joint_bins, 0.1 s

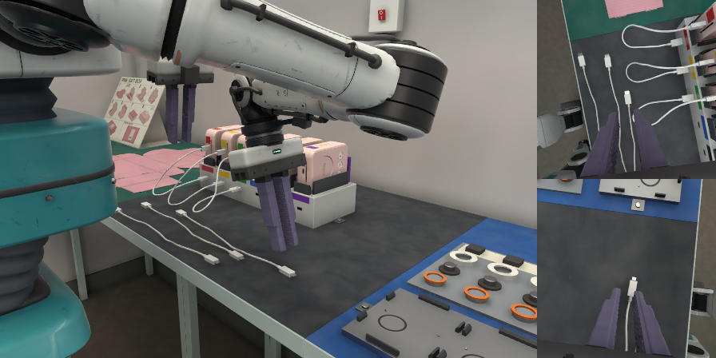R joints 70 30 -88 110 -113 103 -9, 387 -152 52, 1 -26 -97, -100 3 -2, 19. L joints 113 36 -111 114 -79 86 -20, 401 177 187, 1 17 -98, 100 -7 0, 22. Torso joints 387. Base. Camera -84 -599 349, 67 69 -28, 72 -70 0

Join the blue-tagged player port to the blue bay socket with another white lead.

130 128 126 129 129 127 129 38 128 128 128 128 128 128 128 44 128 128 128 128
